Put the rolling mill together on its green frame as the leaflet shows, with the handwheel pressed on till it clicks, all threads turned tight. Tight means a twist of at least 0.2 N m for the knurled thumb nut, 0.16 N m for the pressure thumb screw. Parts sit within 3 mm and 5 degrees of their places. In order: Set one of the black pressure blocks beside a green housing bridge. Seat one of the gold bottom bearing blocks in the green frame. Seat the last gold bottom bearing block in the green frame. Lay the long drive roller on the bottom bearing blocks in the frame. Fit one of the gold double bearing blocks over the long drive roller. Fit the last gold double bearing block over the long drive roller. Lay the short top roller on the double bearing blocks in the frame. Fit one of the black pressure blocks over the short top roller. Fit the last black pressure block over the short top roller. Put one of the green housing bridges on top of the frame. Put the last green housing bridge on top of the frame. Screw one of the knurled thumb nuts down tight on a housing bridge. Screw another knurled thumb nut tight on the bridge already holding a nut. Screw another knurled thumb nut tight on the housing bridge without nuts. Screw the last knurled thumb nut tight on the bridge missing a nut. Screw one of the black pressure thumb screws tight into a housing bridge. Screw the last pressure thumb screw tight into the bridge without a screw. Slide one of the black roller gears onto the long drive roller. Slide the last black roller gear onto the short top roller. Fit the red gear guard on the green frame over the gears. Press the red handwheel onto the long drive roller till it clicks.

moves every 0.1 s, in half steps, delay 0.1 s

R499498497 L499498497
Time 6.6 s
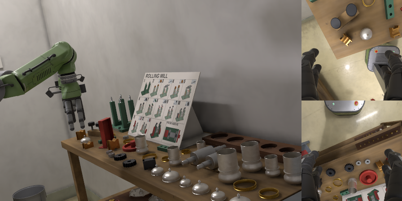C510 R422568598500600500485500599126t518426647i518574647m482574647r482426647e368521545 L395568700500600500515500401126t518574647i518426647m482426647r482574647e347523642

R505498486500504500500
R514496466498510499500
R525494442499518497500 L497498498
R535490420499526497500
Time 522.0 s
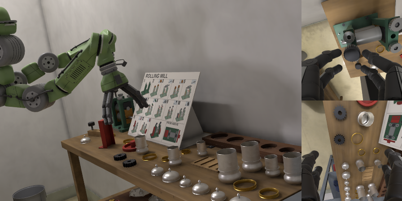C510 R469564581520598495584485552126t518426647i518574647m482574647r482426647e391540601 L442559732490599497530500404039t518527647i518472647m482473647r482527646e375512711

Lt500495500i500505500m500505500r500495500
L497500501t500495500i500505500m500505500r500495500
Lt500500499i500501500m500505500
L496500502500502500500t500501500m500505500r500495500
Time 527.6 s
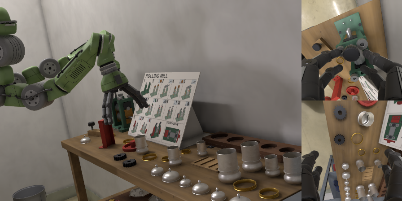C510 R469564581520598495584485552126t518426647i518574647m482574647r482426647e390538601 L447560729502599490597500526041t518528646i518471647m482473647r482527646e375518712

L509498511501386498500
L505500513501386498500
L503498514500386500500e495500497
L500498514500386500500e499502497
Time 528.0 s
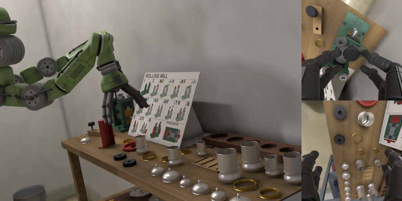C510 R469564581520598495584485552126t518426647i518574647m482574647r482426647e390538601 L450560731509599496544500590039t518527646i518472646m482473647r482527646e373517711

L497500515500386500500e502504497
L494498515501384498500e501500498
L490498515501384498500e504500498
L487498513500386500500e506500499
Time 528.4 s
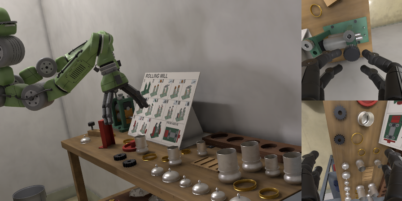C510 R469564581520598495584486552126t518426647i518574647m482574647r482426647e390538601 L450560735509599504461500592039t518527646i518472646m482473647r482527646e372517710

L483500510500386500500e507496500
L483498508500386500500e507492500
L483498503500386500500e509492501
L481500499500384500500e511494502
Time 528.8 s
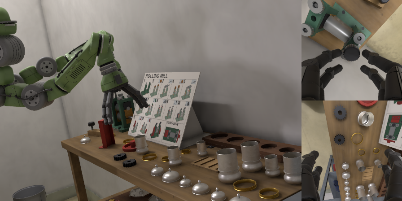C510 R469564581520598495584485552126t518426647i518574647m482574647r482426647e390538601 L447559737503599510405500531039t518527646i518472646m482473647r482527646e373516709

L481498499501384498500e511496502
L482498495500386500500
L484498492500386500500e506484502
L486498488500384500500e509496504
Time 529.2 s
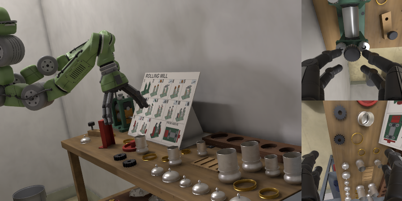C510 R469564581520598495584485552126t518426647i518574647m482574647r482426647e390538601 L444560737495599509415500448039t518527646i518472646m482473647r482527646e374514709

L489500488500384500500e508500506
L492496487500384500500e507494507
L495500487500390500500e504496505
L498498489500408500500e502492504
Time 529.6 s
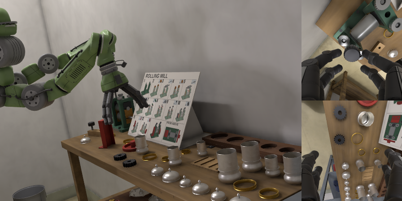C510 R469564581520598495584485552126t518426647i518574647m482574647r482426647e390538601 L442560734490599502484500401039t518527646i518472646m482473647r482527646e376513710

L498498492500432500500t500498500i500503500m500503500r500497500e501494503
L498498496500464500500t500496500i500505500m500505500r500495500
Lm500505500
Lt500496500i500505500m500505500r500495500
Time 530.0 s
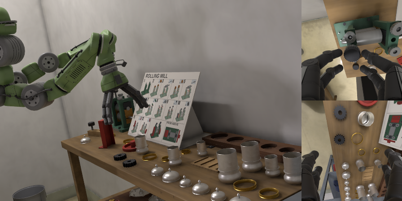C510 R469564581520598495584485552126t518426647i518574647m482574647r482426647e390538601 L442560732490599497534500406035t518525646i518474646m482475647r482525646e376512711

Lt500496500i500505500m500505500r500495500
Lt500496500i500505500m500505500r500495500
Lt500501500i500499500m500505500r500495500
L497500501501502498500i500499500m500505500r500495500
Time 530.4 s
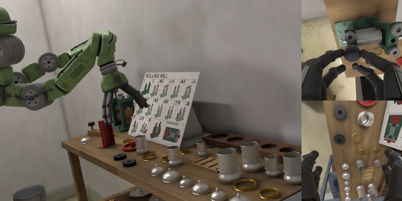C510 R469564581520598495584485552126t518426647i518574647m482574647r482426647e390538601 L442560732490599497534500406028t518522647i518478647m482481647r482519646e376512711

Lm500505500r500495500
L496500499500502500500m500505500r500495500
Lm500505500r500495500
L497498501m500505500r500495500
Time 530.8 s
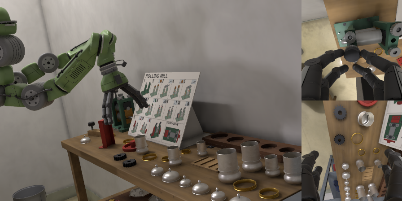C510 R469564581520598495584485552126t518426647i518574647m482574647r482426647e390538601 L442560732490599497533501406031t518524646i518477647m482487647r482513647e375512711

Lm500505500r500495500
Lm500506500r500495500
L496498502500502500500m500505500r500495500
Lt500486496i500521493m500518491r500482491
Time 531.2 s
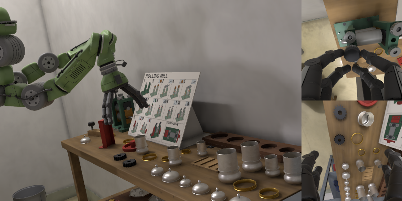C510 R469564581520598495584485552126t518426647i518574647m482574647r482426647e390538601 L442560732490599497533501406031t518524646i518477647m482492647r482508647e376512711

Lt500473488i500539480m500534475r500466476
Lt500464480i500548467m500544460r500456461
Li500547468m500543462r500457463
L497498501498504499500
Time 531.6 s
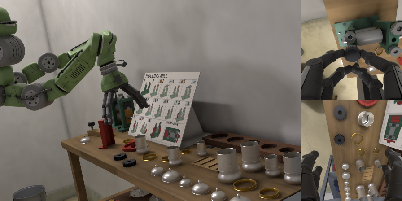C510 R469564581520598495584485552126t518426647i518574647m482574647r482426647e390538601 L442560732490599497532501405024t519521646i518481646m482496645r482505645e376512711

L496498502498524499500m500542464
L495498507501548498500
L496498509501574498500
L497498512500594500500
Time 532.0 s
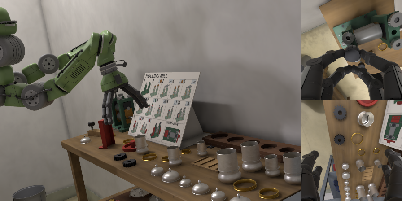C510 R469564581520598495584485552126t518426647i518574647m482574647r482426647e390538601 L442560733490599500508501400024t519520645i518481646m482496645r482505645e376513711

L500498514500604500500e506514499
L503498514500606500500e501508498
L504498512500606500500e501508498
L508498510500606500500e498508499
